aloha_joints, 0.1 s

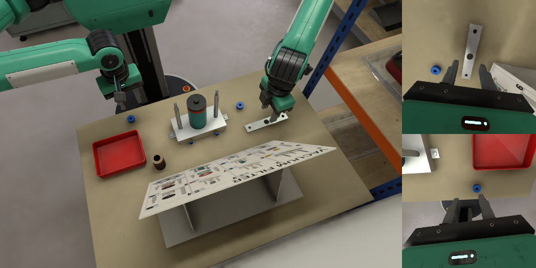R joints 100 31 -101 129 -88 81 -91, 401 -77 118, 1 0 -100, 13 -99 0, 40. L joints 101 57 -112 107 -89 76 -41, 560 325 69, 1 0 -100, 100 1 1, 44. Torso joints 593. Base. Camera 888 -3 745, -44 13 -89, 34 94 -3
[1.759, 1.000, -1.957, 1.859, -1.545, 1.320, -0.723, 0.40, 1.739, 0.548, -1.759, 2.253, -1.532, 1.408, -1.586, 0.37, 0.593, 0.000, 0.000, 0.000]

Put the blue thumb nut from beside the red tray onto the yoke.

[1.760, 1.001, -1.956, 1.859, -1.544, 1.322, -0.724, 0.40, 1.703, 0.595, -1.812, 2.296, -1.608, 1.378, -1.757, 0.37, 0.593, 0.000, 0.000, 0.000]
